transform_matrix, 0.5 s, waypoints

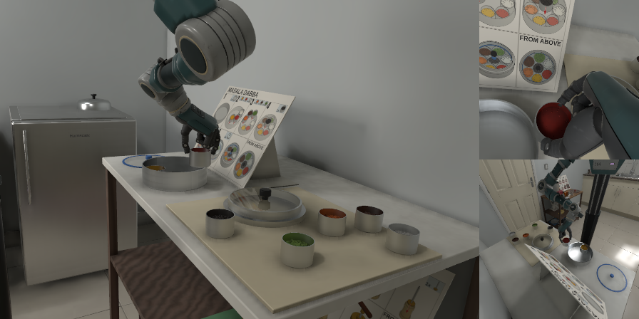R 411 -85 119, 22 28 -93, 77 -64 -1, 36, tips 15 11 124, 15 78 125, 6 45 62, -10 42 56, -22 41 51. Base. Camera -232 -837 340, 70 67 -24, 70 -71 6
matrix: 0.598 0.770 0.223 0.411 0.717 -0.638 0.280 -0.085 0.358 -0.008 -0.934 0.119; gripper: 0.036; thumb: 0.015 0.011 0.124; index: 0.015 0.078 0.125; middle: 0.006 0.045 0.062; ring: -0.010 0.042 0.056; little: -0.022 0.041 0.051
base: 0.000 0.000 0.000

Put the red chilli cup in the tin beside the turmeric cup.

matrix: 0.612 0.758 0.227 0.376 0.706 -0.652 0.277 -0.012 0.357 -0.009 -0.934 0.111; gripper: 0.020; thumb: 0.016 0.023 0.124; index: 0.016 0.066 0.124; middle: 0.006 0.045 0.063; ring: -0.010 0.042 0.057; little: -0.021 0.041 0.051
